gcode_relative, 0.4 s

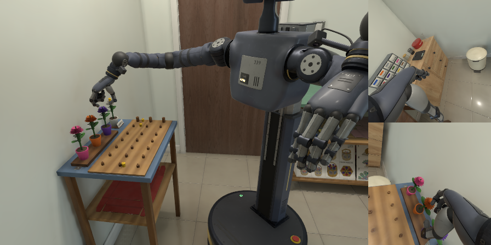R 591 -439 215, 1 -1 -100, 100 -8 1, 26, tips 17 19 109, 16 77 112, 6 43 78, -10 40 66, -22 39 59. L 423 440 360, 0 0 -100, -100 0 0, 96, tips 15 12 123, 21 -106 124, 4 -106 125, -13 -107 122, -28 -104 102. Base. Camera 803 624 588, -46 -78 -43, -85 53 -5

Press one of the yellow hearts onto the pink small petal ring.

T1 G91 G1 X0.0 Y0.0 Z0.0 A0.0 B0.0 C0.0 S96.0
T1 M100 (thumb) -0.8 -26.8 9.6
T1 M100 (index) 6.7 24.3 6.9
T1 M100 (middle) 1.1 57.6 40.2
